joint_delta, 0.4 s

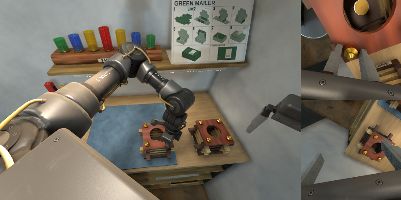R joints 146 20 -125 126 -50 36 -156, 404 -156 468, 0 0 -100, 19 98 0, 110. L joints 90 14 -112 116 -70 -10 100, 410 112 169, 0 0 -100, 100 -1 0, 33. Torso joints 926. Base. Head 32 46. Camera 119 43 763, 59 37 -72, 53 -85 0

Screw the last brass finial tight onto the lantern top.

R503500501498499505499500 L501501506501494502989483 T497 B500500500
